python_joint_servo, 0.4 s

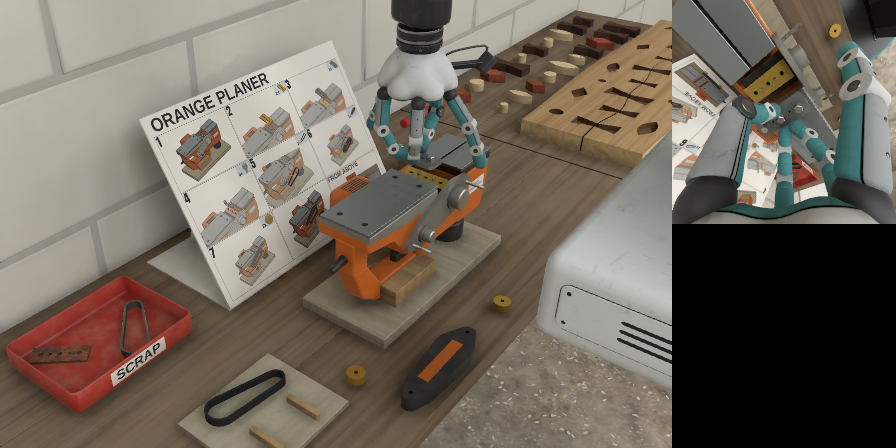R joints 15 25 119 -1 35 -104, 499 -117 221, 0 -1 -100, 1 100 -1, 18, tips 0 -20 146, 89 -29 145, 8 13 147, -8 14 146, -96 -31 143. Torso joints 811. Base. Camera 0 673 698, 53 -65 -54, -78 -63 0
arm.servo_j([0.259, 0.443, 2.081, -0.012, 0.617, -1.814])
arm.gripper.move(0.018)
arm.move_thumb(0.000, -0.020, 0.146)
arm.move_index(0.089, -0.029, 0.145)
arm.move_middle(0.008, 0.013, 0.147)
arm.move_ring(-0.008, 0.014, 0.146)
arm.move_little(-0.096, -0.031, 0.143)
torso.move(0.811)
base.move(0.000, 0.000, 0.000)

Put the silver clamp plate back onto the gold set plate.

arm.servo_j([0.325, 0.459, 2.053, -0.019, 0.628, -1.875])
arm.gripper.move(0.004)
arm.move_thumb(0.000, -0.014, 0.144)
arm.move_index(0.089, -0.029, 0.146)
arm.move_middle(0.005, 0.008, 0.144)
arm.move_ring(-0.007, 0.010, 0.144)
arm.move_little(-0.096, -0.031, 0.142)
